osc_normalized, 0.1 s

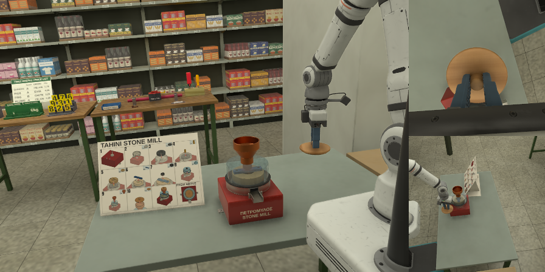R 419 17 267, 0 -1 -100, -93 38 0, 18. Base. Camera -441 570 648, 93 -19 -32, -23 -97 -8

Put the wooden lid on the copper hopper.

[0.059, 0.118, 0.063, 0.000, 0.000, 0.000, 1.00, 0.000, 0.000, 0.000]
